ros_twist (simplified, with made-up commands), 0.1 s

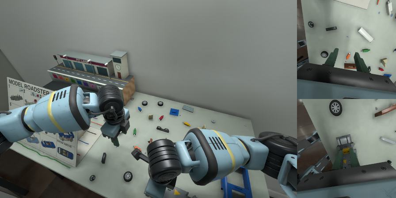R 306 -33 57, 1 0 -100, 93 -37 1, 20. L 465 115 99, 1 0 -100, 93 -37 1, 50. Base. Head 0 42. Camera 170 0 574, 74 0 -67, 0 -100 0

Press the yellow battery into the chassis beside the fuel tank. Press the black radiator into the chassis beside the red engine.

right_twist: {linear: {x: -0.001, y: -0.001, z: -0.019}, angular: {x: 0.00, y: 0.00, z: 0.00}}
right_gripper: {position: 0.000}
left_twist: {linear: {x: 0.000, y: 0.000, z: 0.000}, angular: {x: 0.00, y: 0.00, z: 0.00}}
left_gripper: {position: 0.050}
cmd_vel: {linear: {x: 0.000, y: 0.000}, angular: {z: 0.00}}
head: {pan: 0.00, tilt: 0.00}
